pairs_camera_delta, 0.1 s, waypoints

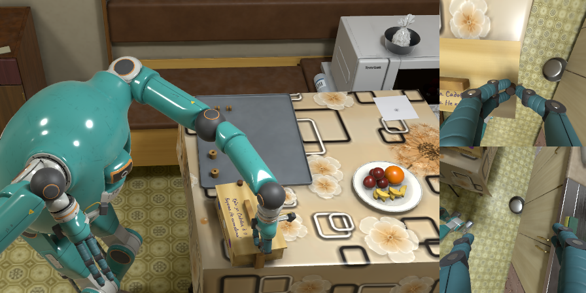R -283 259 1383, 34 77 55, 37 43 -83, 126, tips 0 -75 146, 12 74 147, -12 74 147. L 120 280 1702, -5 66 75, 21 74 -64, 5, tips 0 11 144, 12 -11 146, -12 -11 146. Base. Camera 2241, 3 -72 -70

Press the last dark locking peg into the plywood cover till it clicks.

R: position x=+1 y=+0 z=+0 rotation rx=+0.2 ry=+0.0 rz=+0.0 | L: position x=+0 y=+6 z=+7 rotation rx=-0.1 ry=+0.3 rz=-0.2 grip=-5 thumb thumb_x=+0 thumb_y=-22 thumb_z=-12 index index_x=+0 index_y=+20 index_z=-10 middle middle_x=+0 middle_y=+18 middle_z=-8 | base forward=+0 left=+0 turn_left=+0.1
